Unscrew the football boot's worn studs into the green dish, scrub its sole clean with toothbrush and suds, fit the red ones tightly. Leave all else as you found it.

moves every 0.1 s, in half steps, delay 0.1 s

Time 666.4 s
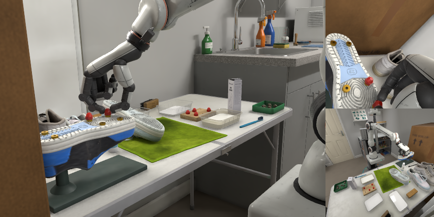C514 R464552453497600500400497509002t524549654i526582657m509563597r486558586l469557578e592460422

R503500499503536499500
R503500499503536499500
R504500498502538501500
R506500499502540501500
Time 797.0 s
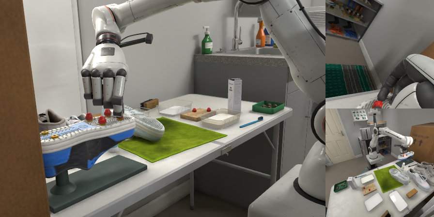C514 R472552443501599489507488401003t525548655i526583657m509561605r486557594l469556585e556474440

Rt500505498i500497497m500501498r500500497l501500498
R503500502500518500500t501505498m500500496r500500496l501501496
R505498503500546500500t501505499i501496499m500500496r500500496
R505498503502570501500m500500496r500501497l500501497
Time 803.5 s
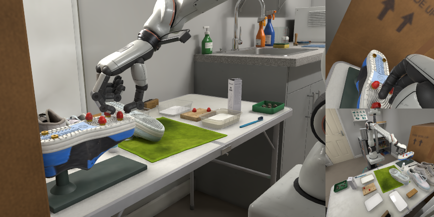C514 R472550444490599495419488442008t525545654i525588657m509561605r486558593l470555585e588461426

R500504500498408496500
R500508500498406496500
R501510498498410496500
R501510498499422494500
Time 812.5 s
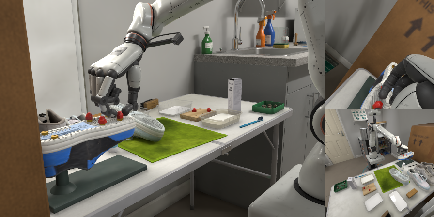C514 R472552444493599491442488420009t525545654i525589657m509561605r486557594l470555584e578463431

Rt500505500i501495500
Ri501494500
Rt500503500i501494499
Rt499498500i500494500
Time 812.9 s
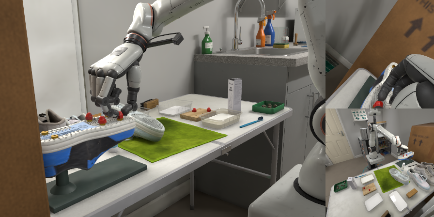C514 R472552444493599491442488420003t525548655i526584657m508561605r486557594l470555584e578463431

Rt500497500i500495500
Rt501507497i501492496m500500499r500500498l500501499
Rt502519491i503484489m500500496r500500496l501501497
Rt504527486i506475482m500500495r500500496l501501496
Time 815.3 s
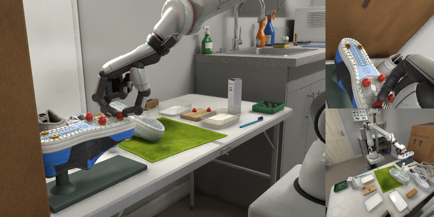C514 R473551445488599502401488510002t526550655i526582658m509564589r485560580l469560572e607461417

R504502500502526501500
R504502500502526501500
R504502500501528498500
R504502500501528498500
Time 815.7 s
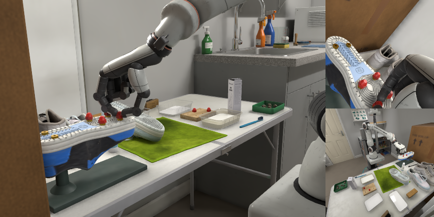C514 R473551444488599504406488533001t526550655i526582658m509564589r485560580l469560572e610461417

R504502500500532500500
R504502500500540500500
R504502500501550498500
R504502500503558499500
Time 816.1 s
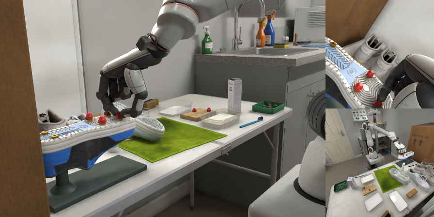C514 R473551444490599507420488559001t526550655i526582658m509564589r485560580l469560572e607461419

R503500499503560499500t500526485i506472481r500501499
R503500499503556499500
R504500500500550500500
R504500500500548500500
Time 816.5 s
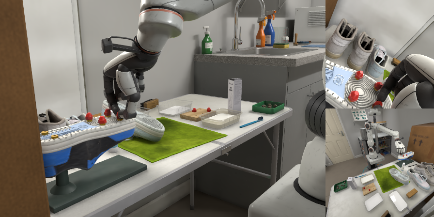C514 R473551444493599511448487584001t526550655i526582658m509564589r486561579l469560572e599460419

R504500500501544498500
R504500500501544498500
R504500500498542499500
R504500500498540499500
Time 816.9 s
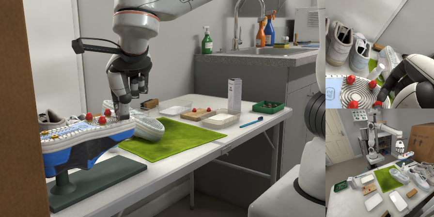C514 R473551444496599513478487597002t525550655i526582658m509564589r486561579l469560572e587461418

R504502500501528498500
hold
hold
R506502501t502524487i505474482
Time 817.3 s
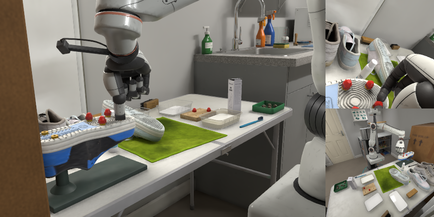C514 R473551444499599513494487599002t524550655i526582658m509564589r486561579l469560572e580462416

Rt501511495i502487493
Rt500499500i499500500
Ri500501500
Rt500498500i500502500
Rt500497500i500503500
Rt500496500i500505500
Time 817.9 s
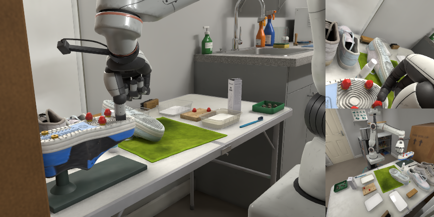C514 R474552444499599513494487599003t524549655i526583658m509564589r486561579l469560572e580462416

Rt500496500i499507499m500498507r500498506l501498505
Rt500499500i499504499m500499508r500498505l500498504
Ri499501499m500500509r500497509l501497508
Rm500500508l500499505
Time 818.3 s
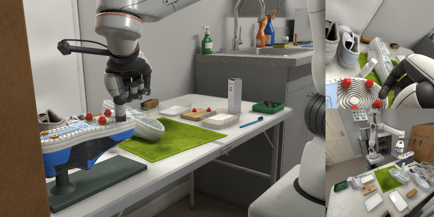C514 R474552444499599513494487599010t524544655i525589657m509562595r486559584l469558576e580462416

R502494501499480502500i500499499m500499507r500499506l500500504
R501492503500454500500l501500502
R504494505500440500500m500500503r500500503l501500502
R503502502497438501500i500499500l501500502
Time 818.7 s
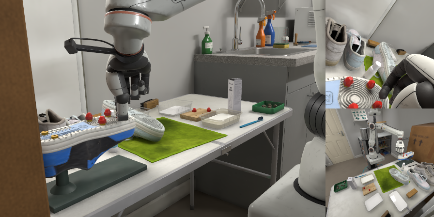C514 R473551444497599513472487595009t524545655i525589656m509561604r486557592l469556582e590461418

R503502502499458502500r500500502l500499502
R502500501501482503500
hold
R502498501l501500501
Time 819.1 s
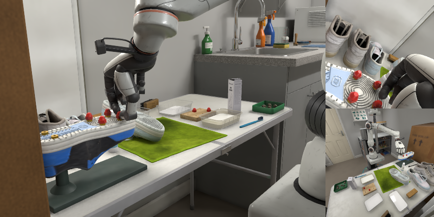C514 R474552444494599512449487585009t524545655i525589657m509561605r486557594l469556584e597460419

hold
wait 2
R501498503
hold
hold
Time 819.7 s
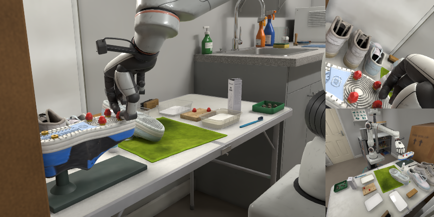C514 R473552444493599512449487585009t524545655i525589657m509561605r486557594l470555585e597460419

R503500499500514500500t500501500i500499500
R501500498500528500500t501505500i501495500
R501500498500520500500
Rt500504500i500495500
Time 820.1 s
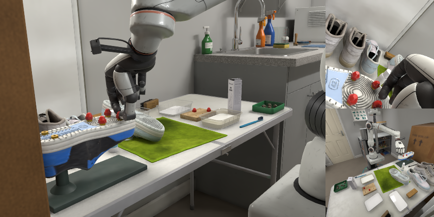C514 R474552444494599512458487590006t524547655i525587657m509562605r486557594l470556585e594460419

R502498501t500498500i500495500
Ri501495500
Ri501498500
Rt500504498i500497497m500500499r500500498l500500499
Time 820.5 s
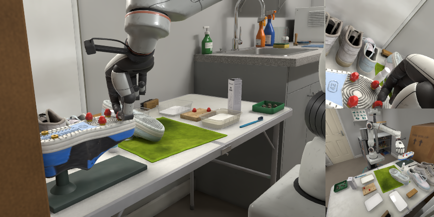C514 R473552444495599512461487591003t525547655i526582657m509562605r486557594l470556585e592460418

Rt500506498i500496497m500500497r500500497l500500498
R502500501500504500500m500500497l500500497
R502498501500514500500m500500497r500501498
R502498501500524500500t501505498i501495498m500500498r500501498
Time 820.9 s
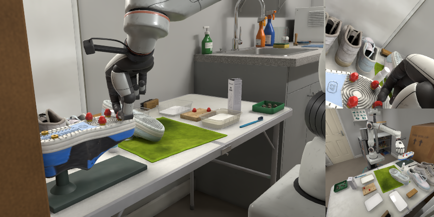C514 R473552444495599512463487592002t524549654i526581656m509562603r486557591l470556582e592460418

R502500501500534500500t501506498m500500498r500501498l501501499
R503500499500538500500i501494498m500500498r500500498l501501498
R501500498500536500500t502507497i501493497
R501500498500530500500
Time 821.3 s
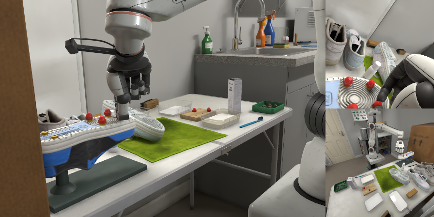C514 R474551444498599513487487598001t523549654i526581657m509562600r486558589l470556580e584462417

R500500500500518500500t503508497i502492496m500500499r500500499
hold
Rt504510496i502490495m500500499r500501499l500500499
R500500500
Rt503508497i501492496m500500499
Rt501503499i500497499m499500500r500499500
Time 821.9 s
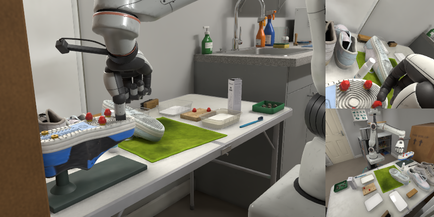C514 R474551444499599513498487599001t523549655i526581657m509562598r486558588l470557579e578463416

Rt500499500i500501500m500500501l500500501
Rt500498500m500500501
Rt500497500i500502500
Rt500497500i500503500
Rt500496500i499505500
Rt501499500i499505500m500500502r500500502l501500502
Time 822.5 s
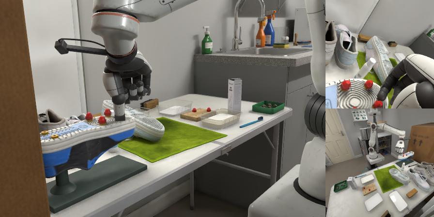C514 R474552444499599513498487599006t522546654i526584657m509562599r486557588l469557580e578463416

Rm500500504r500500503
Rt501501500m500500505l500500502
Rt501500500i499500499r500500503l500500502
R502498501t501500500m500500502r500500503
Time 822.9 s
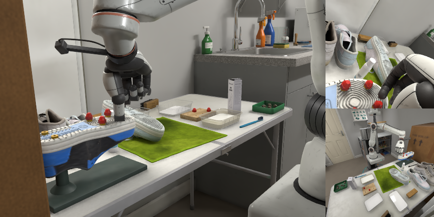C514 R474552444499599513498487599009t523545654i526589657m509562603r486557590l470556582e578463416

R502496501l501499502
R502486501
R502476501
R502466501
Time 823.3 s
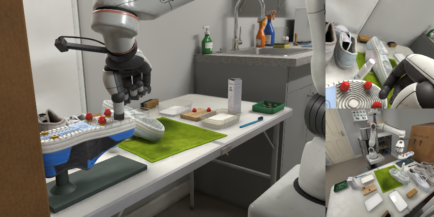C514 R474550444499599513498487599009t524545654i525589656m509562605r486557593l470555584e579463416

R502464501
R502474501
hold
hold
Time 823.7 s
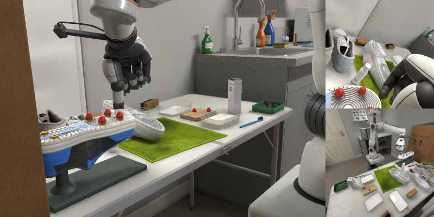C514 R474544444499599513498487599009t524545654i525589656m509562605r486557593l470555584e580462417

hold
R502500501498468499500
R502500501497436498500
R503498502496422500500
R502498501497418501500
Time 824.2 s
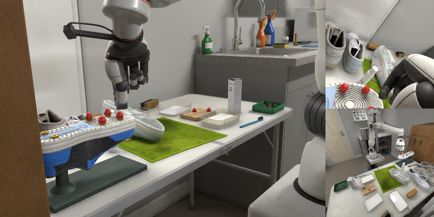C514 R473545444498599512475488596009t524545654i525589656m509562605r486557593l470555584e588461418

R503498499497422501500
R503500499496428500500
R502500501494436501500
R501496503496446502500
